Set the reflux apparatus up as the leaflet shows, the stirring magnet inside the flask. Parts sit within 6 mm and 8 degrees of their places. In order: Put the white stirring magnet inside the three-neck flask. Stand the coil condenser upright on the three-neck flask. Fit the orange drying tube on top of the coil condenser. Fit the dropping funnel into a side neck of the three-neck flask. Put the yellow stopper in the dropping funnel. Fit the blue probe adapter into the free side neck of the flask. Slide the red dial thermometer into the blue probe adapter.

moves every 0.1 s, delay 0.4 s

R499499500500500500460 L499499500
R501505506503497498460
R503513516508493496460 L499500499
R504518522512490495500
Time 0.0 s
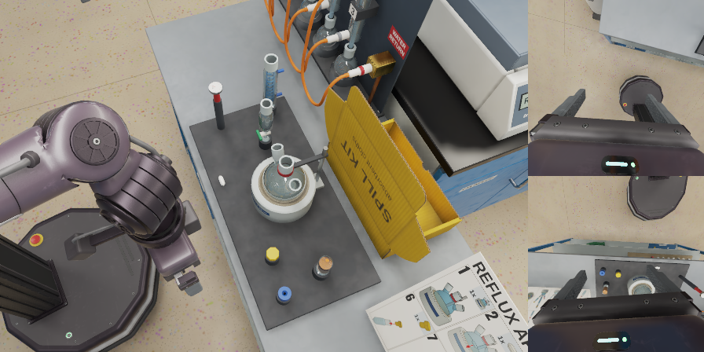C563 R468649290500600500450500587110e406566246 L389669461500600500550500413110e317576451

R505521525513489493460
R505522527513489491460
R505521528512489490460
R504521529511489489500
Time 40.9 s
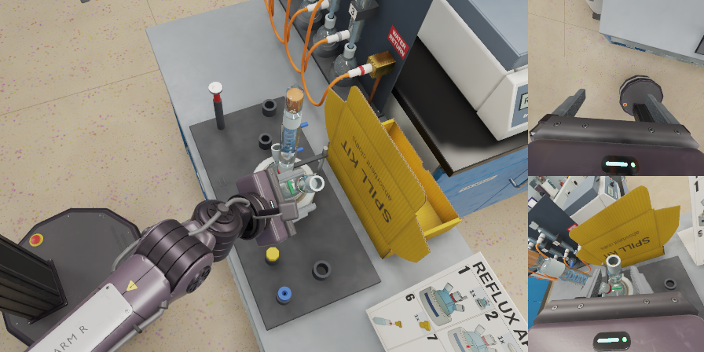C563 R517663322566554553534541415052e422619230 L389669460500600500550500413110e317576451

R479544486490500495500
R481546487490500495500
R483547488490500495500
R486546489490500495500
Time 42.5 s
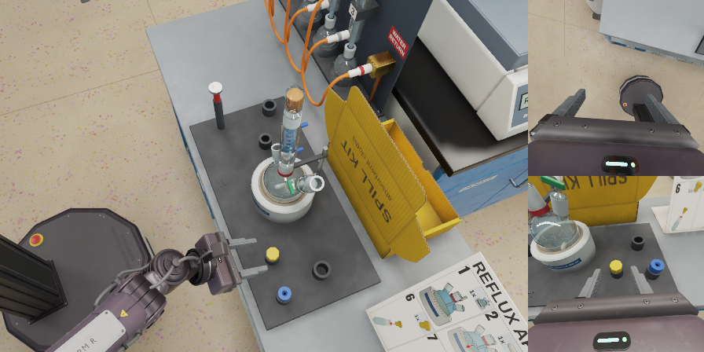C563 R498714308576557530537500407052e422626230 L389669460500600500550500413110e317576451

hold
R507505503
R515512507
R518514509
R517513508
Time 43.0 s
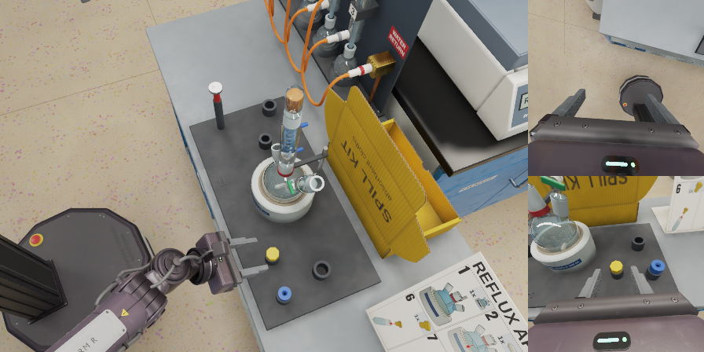C563 R499714308576557530537500407052e422626231 L389669461500600500550500413110e317576451

R511508505
R505504502
hold
hold
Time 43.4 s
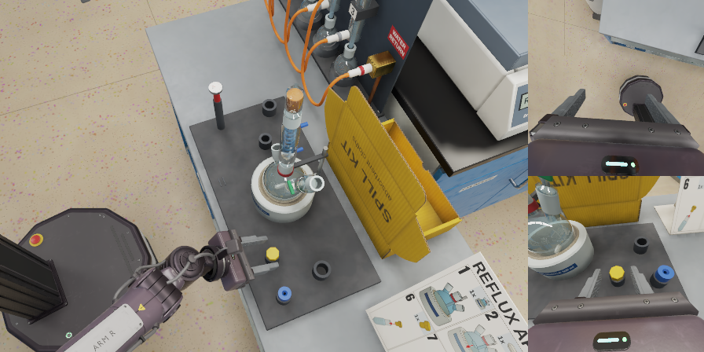C563 R506719311576557530537500407052e425631234 L389669461500600500550500413110e317576451

R499499500500500500460
R500499500500500500460
R500499500500500500460
hold
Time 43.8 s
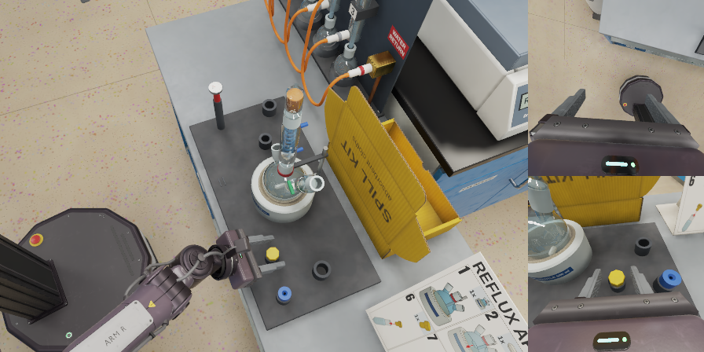C563 R508721312576557530537500407052e427634236 L389669460500600500550500413110e317576451

hold
R499499500500500500462
hold
hold
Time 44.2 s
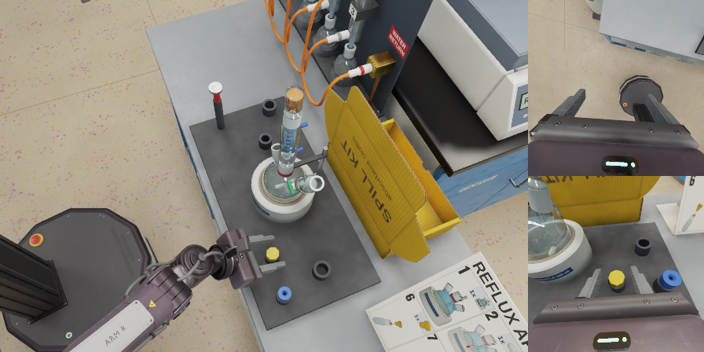C563 R508721312576557530537500407046e427634236 L389669461500600500550500413110e317576451

R499497500
R499488500
R499477499501500500500
R500468498502500501500
R502462497504500502500
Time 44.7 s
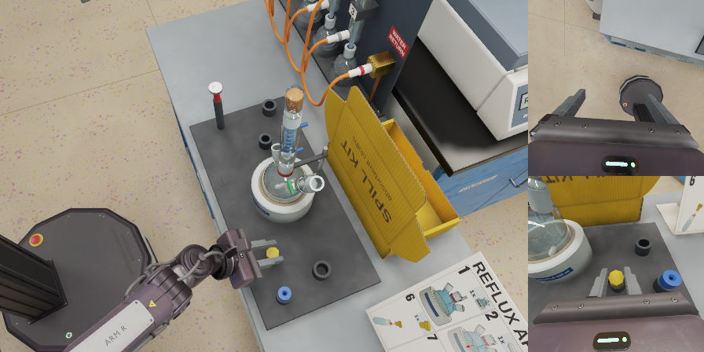C563 R508721312576558530537500407028e427634236 L389669461500600500550500413110e317576451

R506457496506500503500
R510453494508500503500
R512452493509500503500
R513452494509500504500
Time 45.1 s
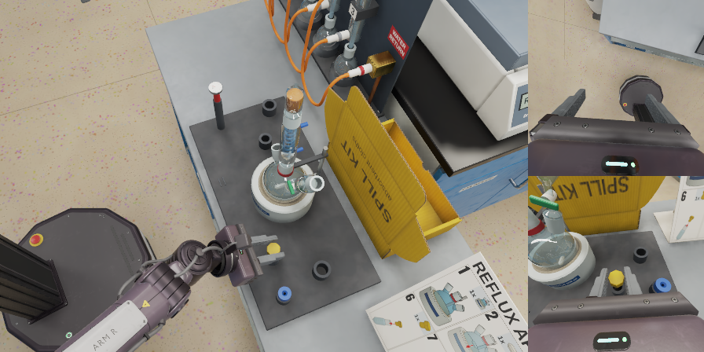C563 R509710312576557532537502407028e425629233 L389669460500600500550500413110e317576451

R514451497509500504500
R514452499509500504500
R514452501509500504500
R515452504509500503500
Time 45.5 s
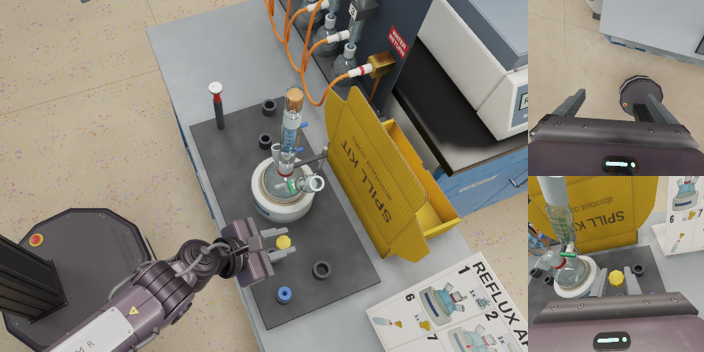C563 R513690309573556539536516408028e419619228 L389669460500600500550500413110e317576451

R515453509509500503500
R514455515508500503500
R511463522507500503500
R508473525506500503500
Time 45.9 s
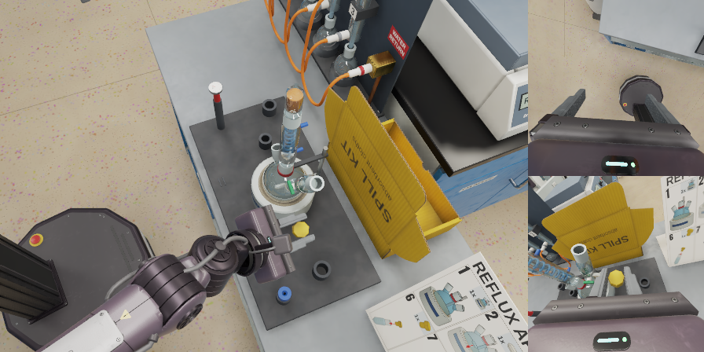C563 R520669309570555546535531411028e416615227 L389669460500600500550500413110e317576451

R504488521
R500501514
R498504507
hold
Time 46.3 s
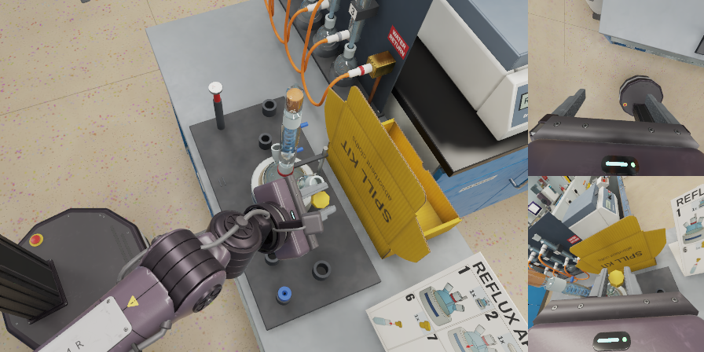C563 R526651316567552553533543416028e421619229 L389669460500600500550500413110e317576451

hold
hold
hold
hold
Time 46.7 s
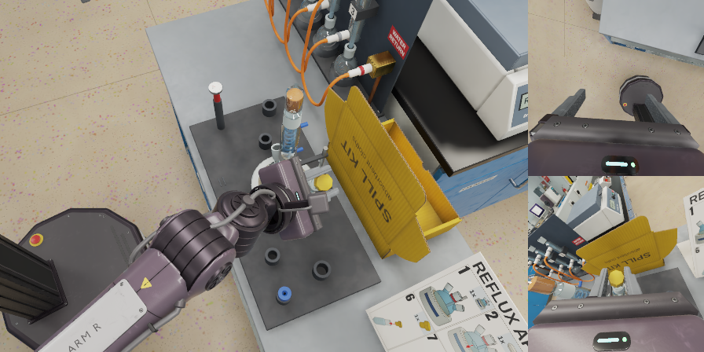C563 R527651322567552554533544417028e426622233 L389669460500600500550500413110e317576451

R498500499
hold
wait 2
R499501502500499500500
R500504504
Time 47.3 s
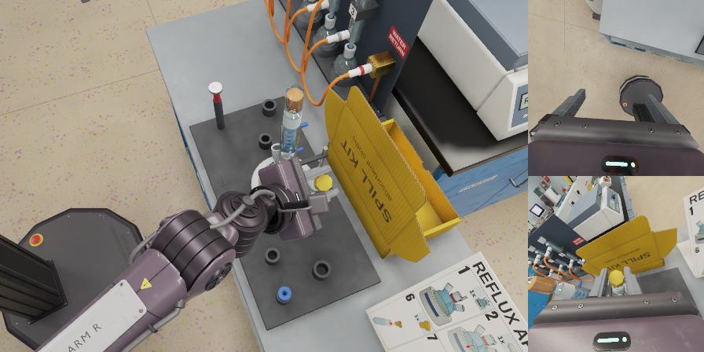C563 R527651321567552554533544417028e426622233 L389669461500600500550500413110e317576451

R499506504
R498507504
R497508505
R496509505
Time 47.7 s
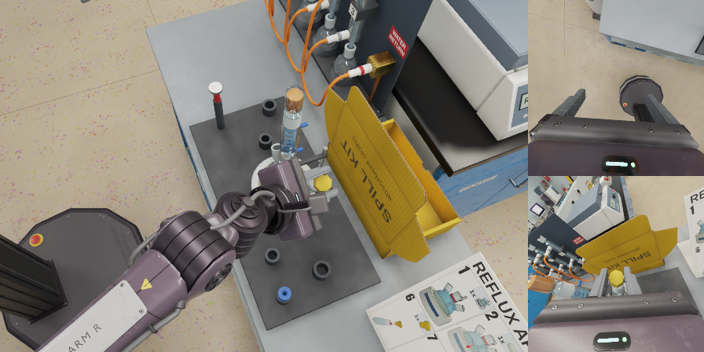C563 R527652322566552554534544417028e426622233 L389669460500600500550500413110e317576451

R495513505500499500500
R495516506e504500502
R495519507
R495520508
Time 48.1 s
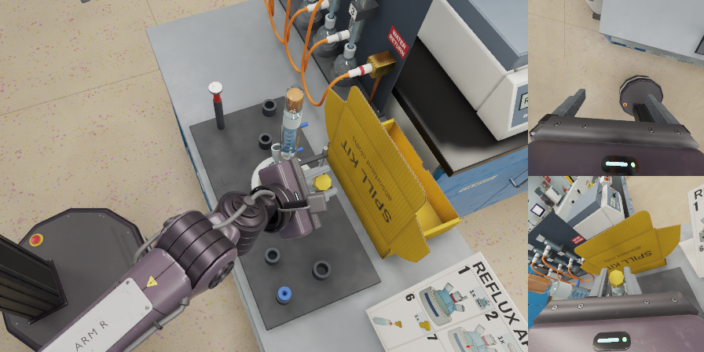C563 R527654323567551554534544417028e426623233 L389669460500600500550500413110e317576451

R495521508
hold
hold
R495516505
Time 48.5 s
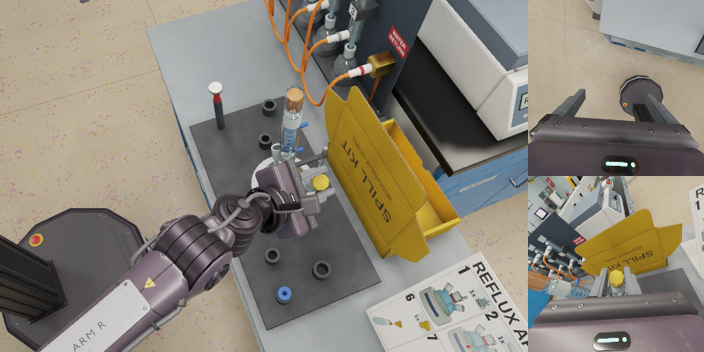C563 R527656324568548555534545417028e426622233 L388669460500600500550500413110e318576451

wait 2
R497508502
R498502500498499503524
R498501500
hold
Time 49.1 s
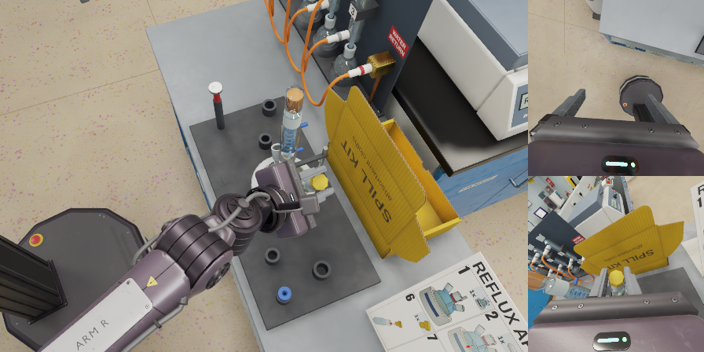C563 R527658325568548555534545417028e426622233 L388669460500600500550500413110e318576451

hold
R497500500
hold
R497497499
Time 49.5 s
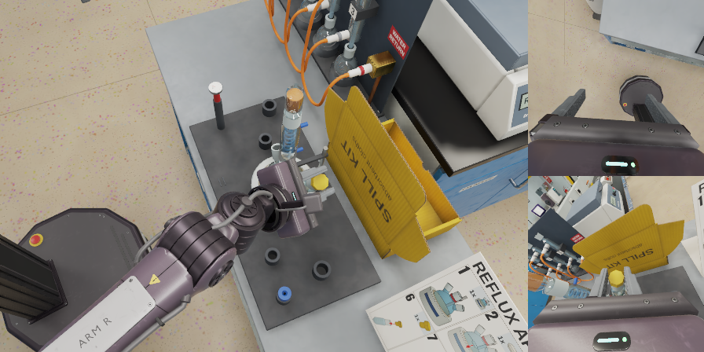C563 R527658325567550554534544417028e427622234 L389669461500600500550500413110e318576451

R491493493
R484489486
R479491481498500500500
R477499478496501499494
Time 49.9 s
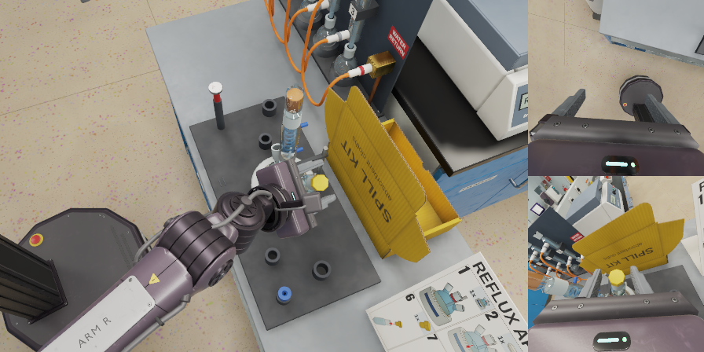C563 R527658325567551554534544417052e426622234 L389669461500600500550500413110e317576451

R477515475494503498500
R478529474493504498500
R480537474492504497500
R482540475491504497500
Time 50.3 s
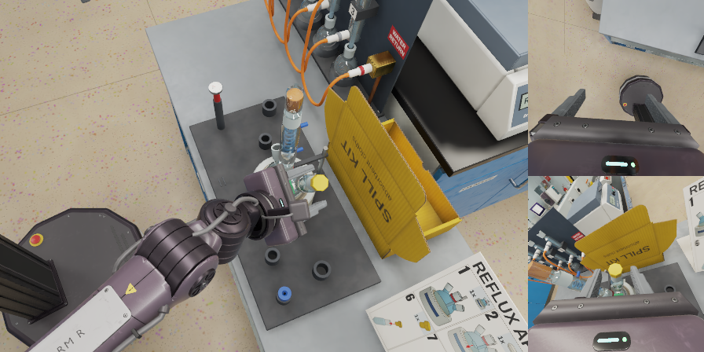C563 R521655320567552554534543416052e420618229 L389669460500600500550500413110e317576451

R484542476491505497500
R485542477491505497500
R486543478490504497500
R487544478490504497500
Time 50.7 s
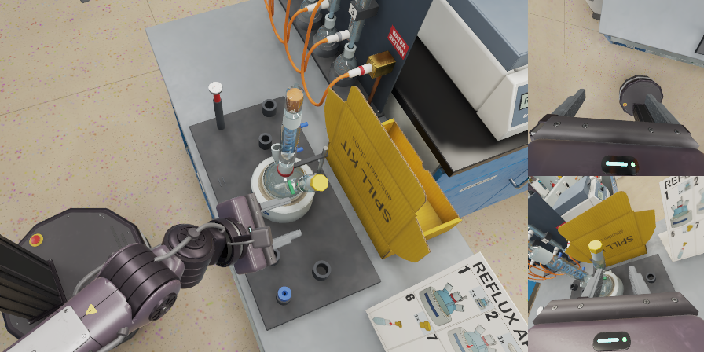C563 R511666309571555544530533411046e410611224 L389669460500600500550500413110e317576451

R489545479491505497500
R492545480491505497500
R496544483492504497500
R500540486493503498500
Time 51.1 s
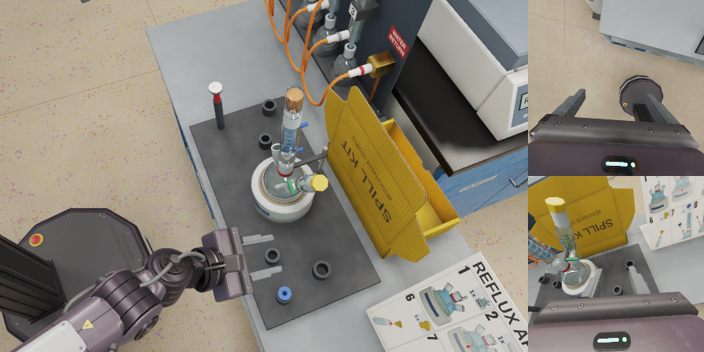C563 R505685299576557531525518405046e409609224 L389669460500600500550500413110e317576451

R505530492496502499500
R509517498
R506507500
R501501501
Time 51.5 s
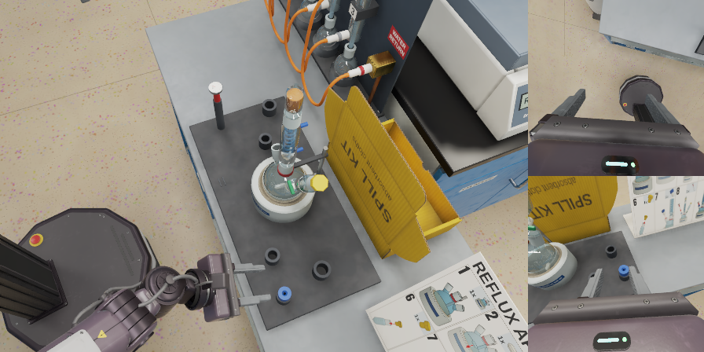C563 R501705290580557518519504402046e415615226 L389669460500600500550500413110e318576451

R499499501
hold
hold
hold
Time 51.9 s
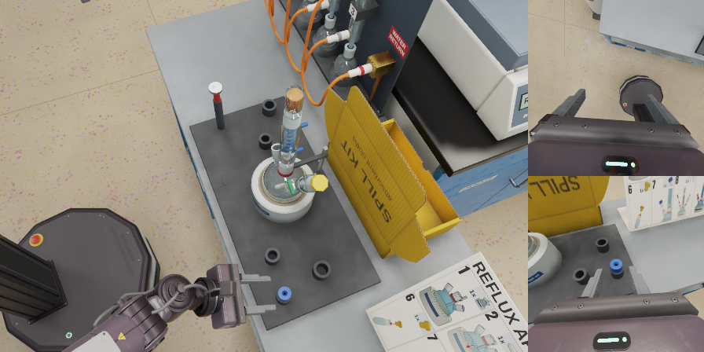C563 R504715288581557514517501402046e419621228 L389669460500600500550500413110e317576451

R508505501
R516511503
R519513504
R518512504
R512508503
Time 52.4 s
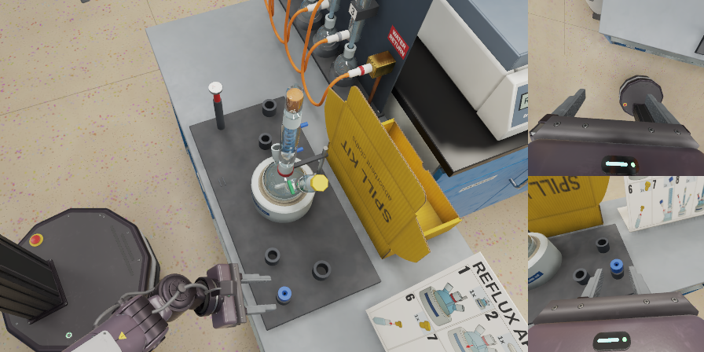C563 R504715288581557514517501402046e419621228 L389669460500600500550500413110e317576451

R505504501
R501501500
hold
hold
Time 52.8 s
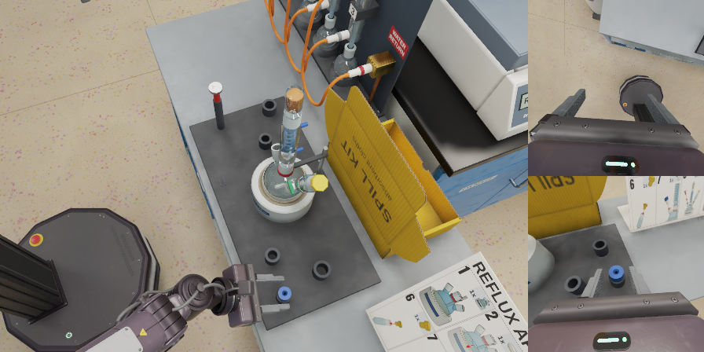C563 R513720289581557515517501402046e423628232 L389669461500600500550500413110e317576451

R499499500499500500460
R499499500499500500460
R499498501500500499460
R499499500
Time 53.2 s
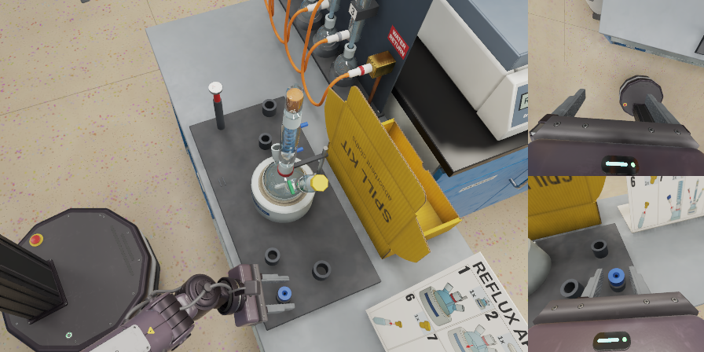C563 R514722290581557515517501402046e424629232 L389669460500600500550500413110e317576451

R499500500500500500468
hold
R499498500
R499488500
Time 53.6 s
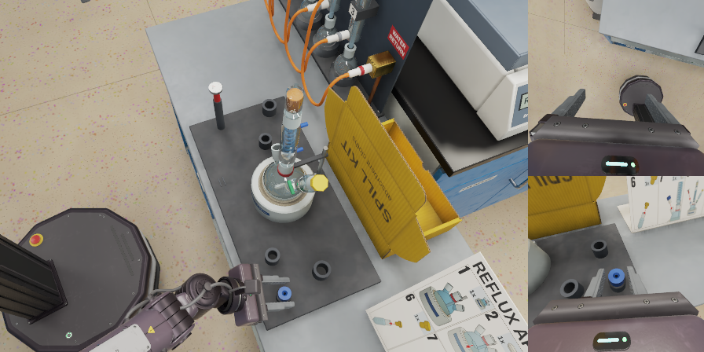C563 R514721290581557514517500401032e424629233 L389669460500600500550500413110e317576451

R498476501
R496469502
R492467507498500499500
R484469518496500498500
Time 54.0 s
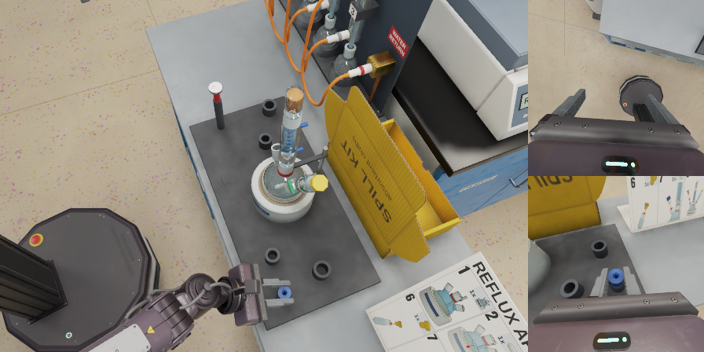C563 R514721290581557514517500401026e424629232 L389669460500600500550500413110e317576451

R477473529495500498500
R475477536494500497500
R476479541494500497500
R478481543494500497500
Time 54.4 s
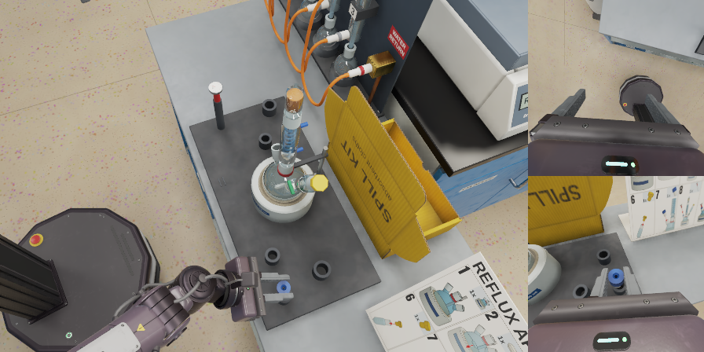C563 R513710291581557513517499402026e421623229 L389669460500600500550500413110e317576451

R482482545494500497500e523520522
R486483546494501497500e528525530
R490482547493500497500
R493483548493500497500
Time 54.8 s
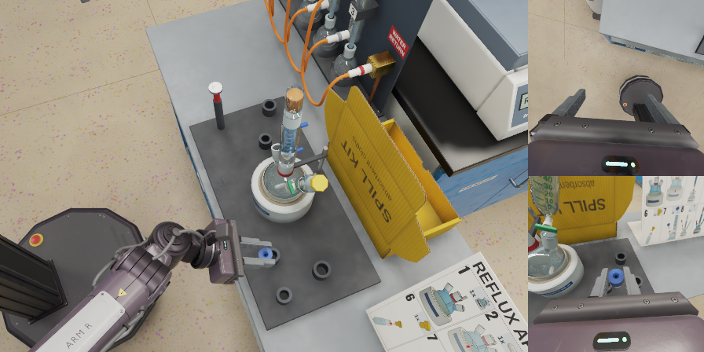C563 R503699307583555509517489402026e423624231 L389669461500600500550500413110e317576451

R497482547493500497500
R501484546493500498500
R504484547494500498500
R509483548494500497500
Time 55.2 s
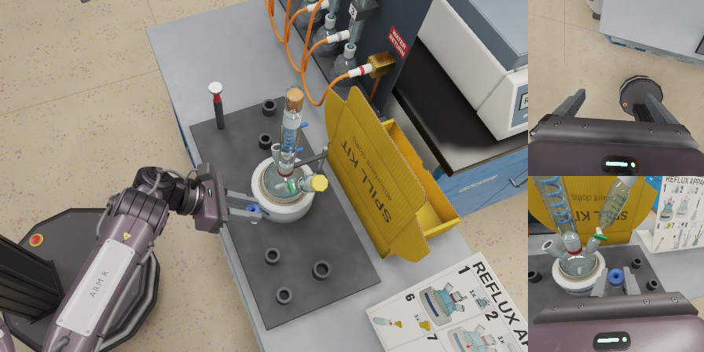C563 R497691327585552503516479404026e434636242 L389669461500600500550500413110e317576451

R513484546494500497500
R516488540495500497500
R517494532497499498500
R513503517499499499500
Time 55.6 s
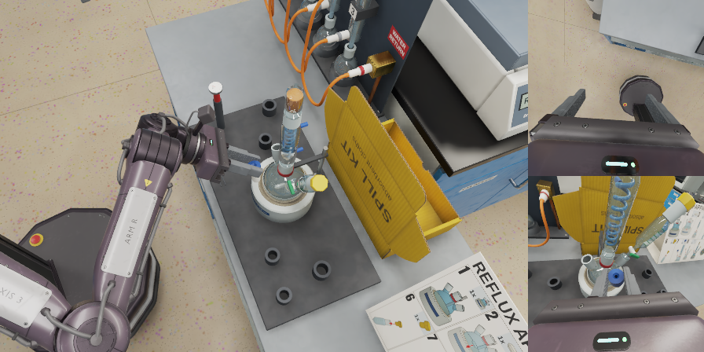C563 R499684349587549498515469406026e439657265 L389669461500600500550500413110e317576451

R508509503
R503508497
hold
hold
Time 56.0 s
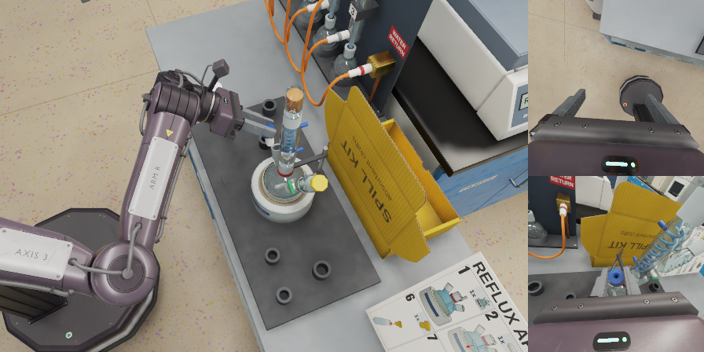C563 R506680367589546494514460409026e446654285 L389669461500600500550500413110e317576451

hold
R500502497
R501505496
R502506495
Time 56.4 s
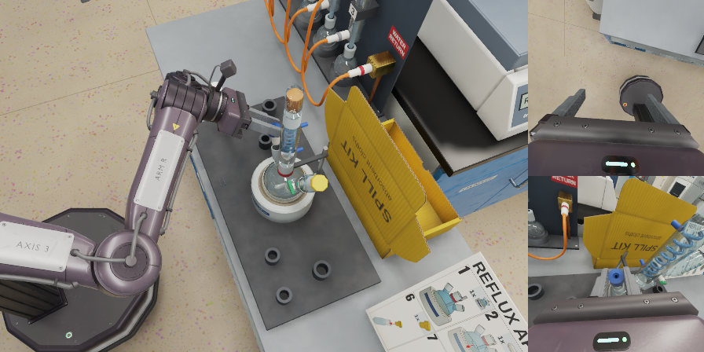C563 R509683368589545494514461409026e447651286 L389669461500600500550500413110e317576451

R501507495
R501509495500500500500
R501511494
R501510494
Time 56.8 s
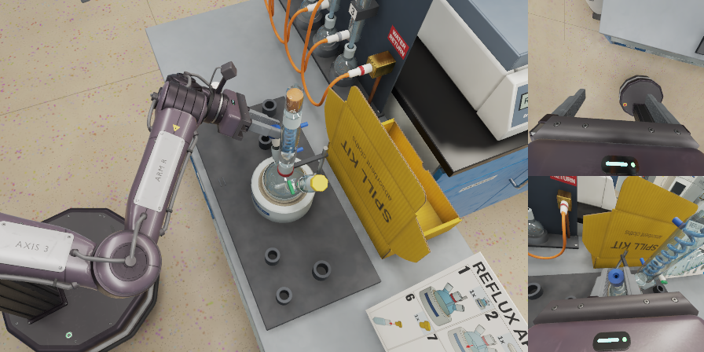C563 R509684367589545494514460409026e448651285 L389669461500600500550500413110e317576451

R501508495
R500505496
R500503498
hold
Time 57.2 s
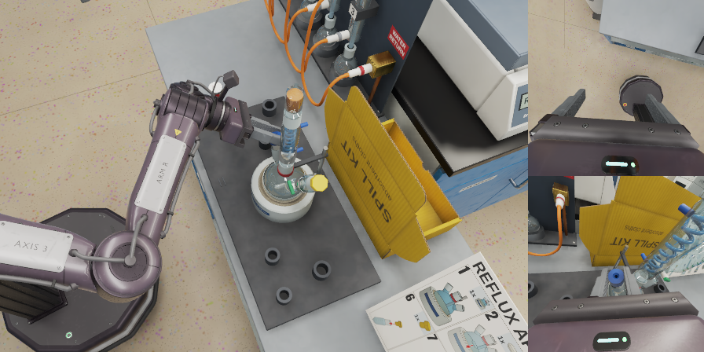C563 R510688365589545494514460409026e448649284 L389669461500600500550500413110e317576451

hold
hold
R499501499500500500520
hold
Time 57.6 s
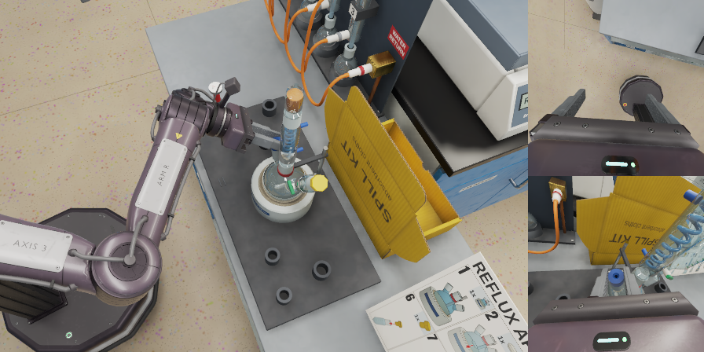C563 R510691364589545494514460409026e449647283 L389669461500600500550500413110e317576451

hold
hold
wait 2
R493496499
R482490500
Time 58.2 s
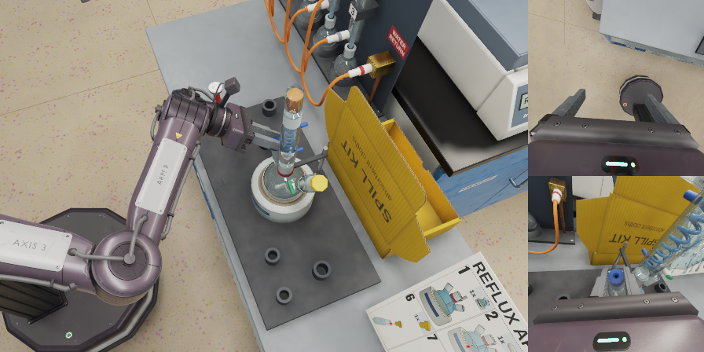C563 R510691364589545494514460409030e449647283 L389669461500600500550500413110e317576451

R469487502502499501492
R459487507506497502500
R454491514509495503500
R454496520510494503500
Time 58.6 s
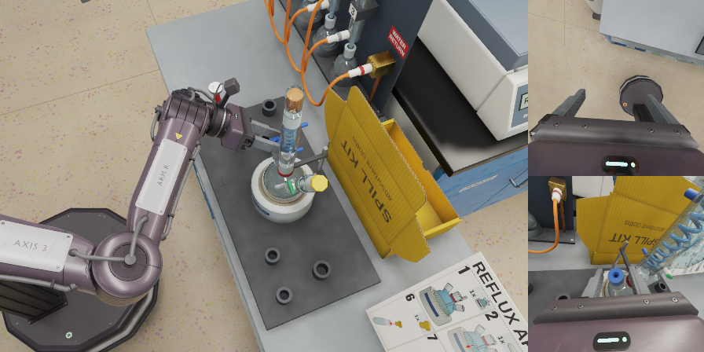C563 R509691364589545494514460409046e449648283 L389669461500600500550500413110e317576451

R455501526511494503500
R456504530512493503500
R458505532512493504500
R459506533511494504500
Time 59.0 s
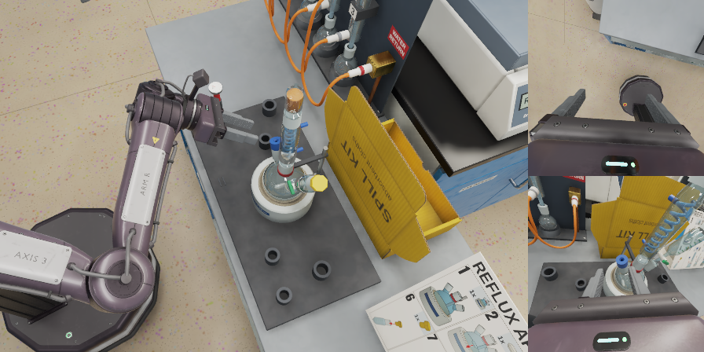C563 R493686368588548502519468407038e443658281 L389669461500600500550500413110e317576451

R465507533510494503500
R474508531509495503500
R487509524506497502500
R500509515503498501500
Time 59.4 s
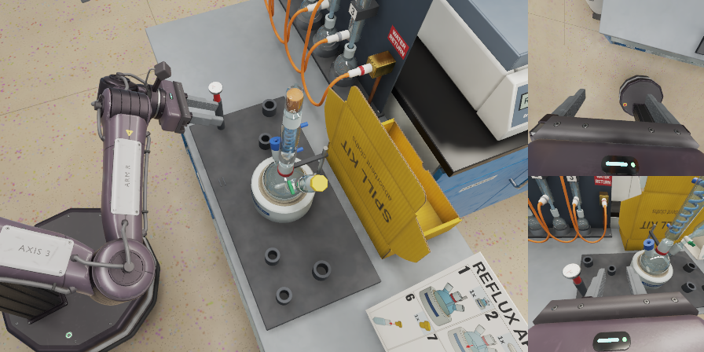C563 R474687382584550519530486406038e443660286 L389669461500600500550500413110e317576451

R506506507
R504502501
hold
hold
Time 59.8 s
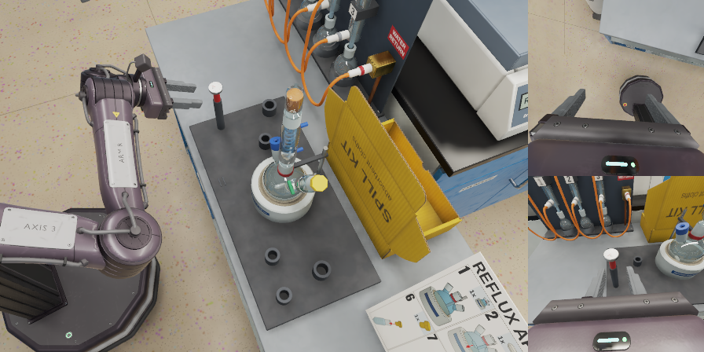C563 R463691396581550531536499407038e446655296 L388669461500600500550500413110e317576451

hold
hold
hold
R501500498
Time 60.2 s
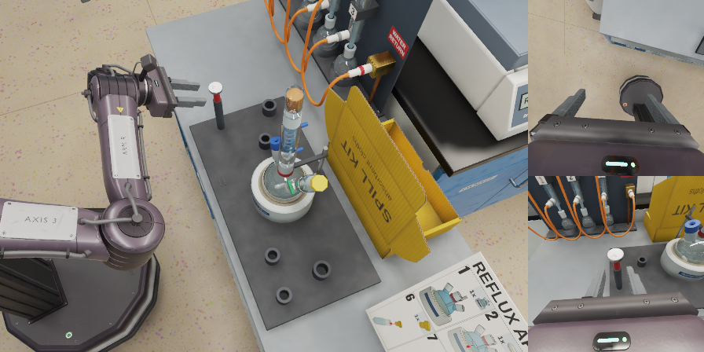C563 R464693398580550532537500407038e447653298 L389669461500600500550500413110e317576451

hold
R500499498
hold
hold
R508504503
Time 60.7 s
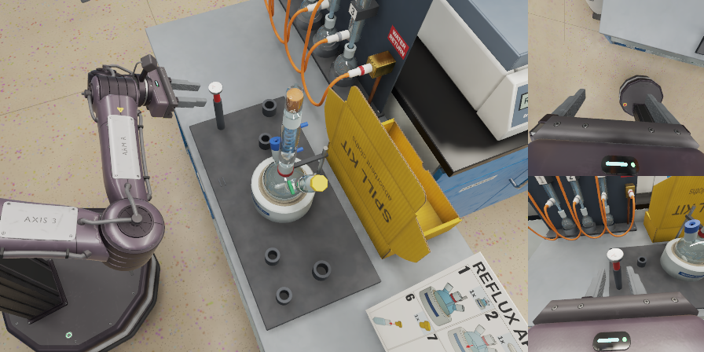C563 R465693398580550532537500407038e447653298 L389669461500600500550500413110e317576451

R516510506
R519512507
R517510507
R512506504
R507503501
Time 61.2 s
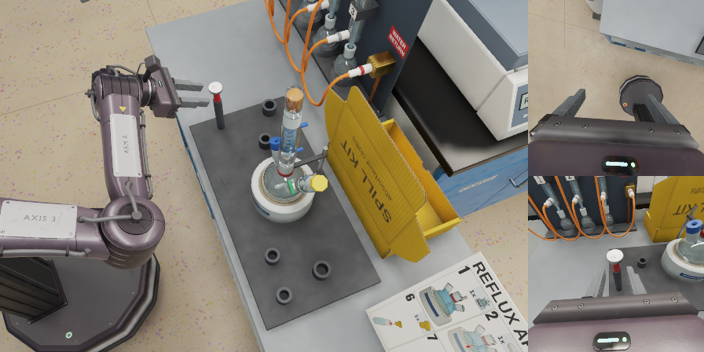C563 R467695399581550532537500407038e447651298 L388669461500600500550500413110e317576451

R502501500
hold
hold
R500500498500500500462
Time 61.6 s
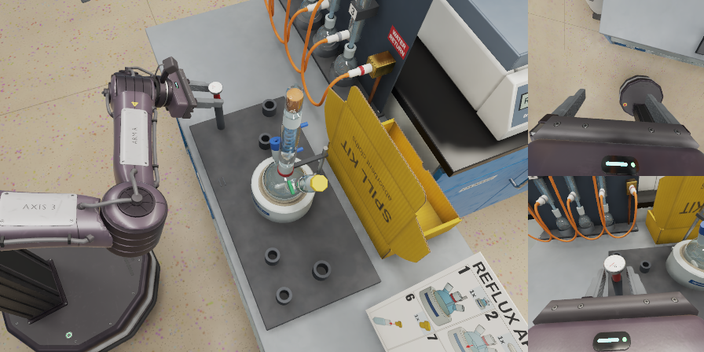C563 R474699402580550532537500407038e449646302 L389669461500600500550500413110e317576451

hold
hold
hold
hold
hold
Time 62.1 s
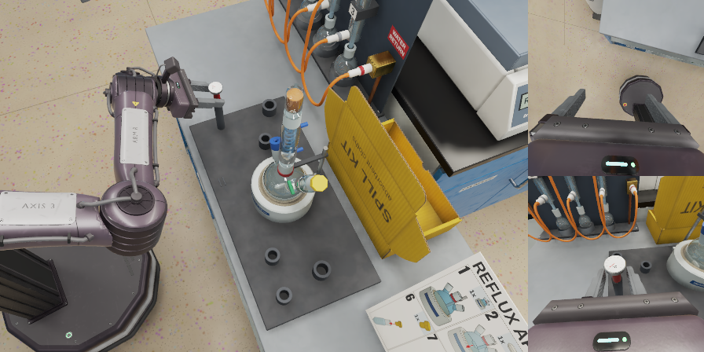C563 R474699402580550532537500407038e449646302 L389669461500600500550500413110e317576451

R500499499
hold
R499497499
R499485499
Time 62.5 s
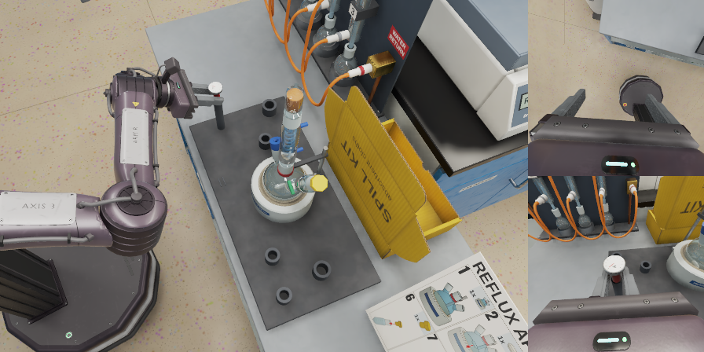C563 R474699402580550532537500407016e449645302 L389669461500600500550500413110e317576451

R500473498
R499463498
R499458499
R499456500
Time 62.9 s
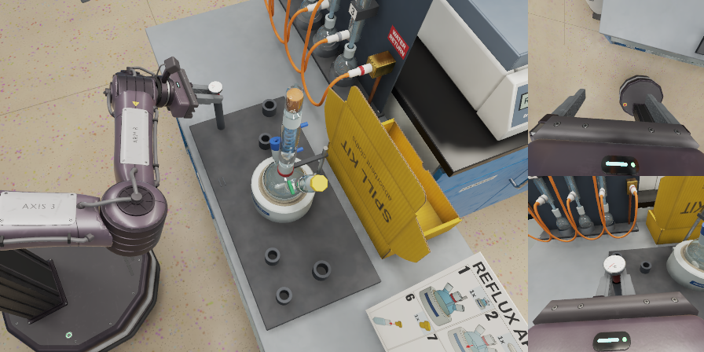C563 R474698402580550532537500407014e449646302 L389669461500600500550500413110e317576451

R500457499
R503458497498500499500
R507460493495500497500
R519464484491501495500
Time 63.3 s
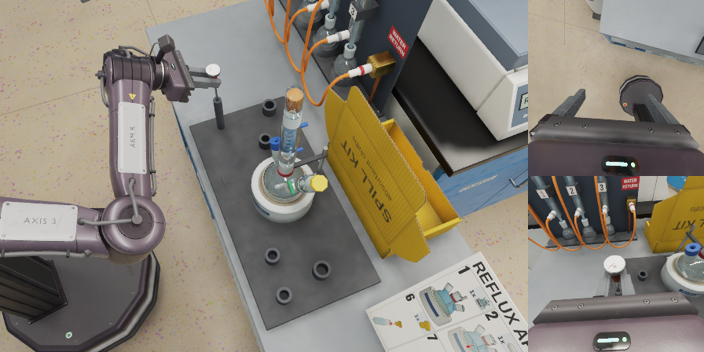C563 R474682402580550532537500407014e447652299 L389669461500600500550500413110e317576451

R532469476488501494500e497503501
R539477470486500494500e505495493
R542484468485500493500e511488488
R541491467486500493500e517481482
